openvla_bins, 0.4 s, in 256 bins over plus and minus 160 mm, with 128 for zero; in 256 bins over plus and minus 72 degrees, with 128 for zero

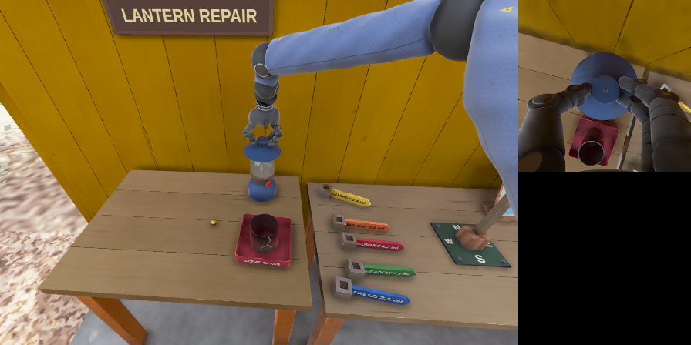R 13 -134 954, -4 51 86, 99 -9 10, 41, tips 0 -32 176, 15 32 178, -15 31 178. Camera 801, 0 -78 -63

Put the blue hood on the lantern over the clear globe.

128 134 133 128 128 128 44 128 128 128 128 128 128 128 128 128
